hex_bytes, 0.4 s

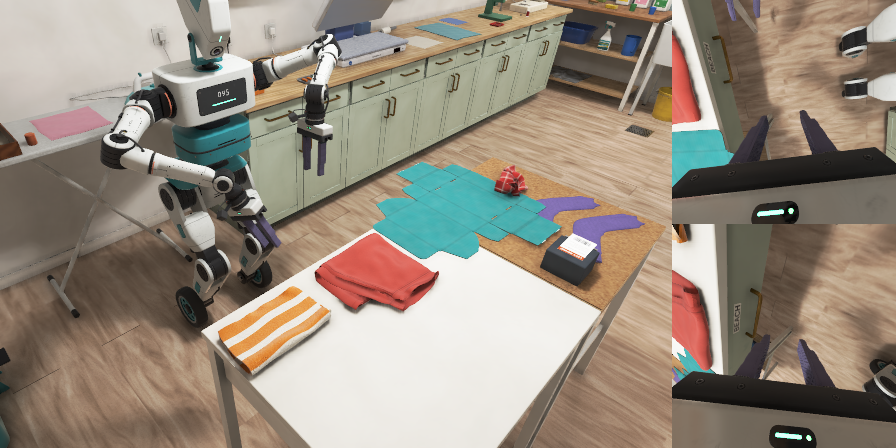R -183 947 1192, 50 87 -2, -73 43 52, 52. L -51 805 1431, -1 99 -13, -70 9 71, 59. Base. Camera 1099, 2 59 81, 100 -3 0

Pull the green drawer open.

8D86DDA4FAED6DE7B3AFA8008008008008008008A0800800800
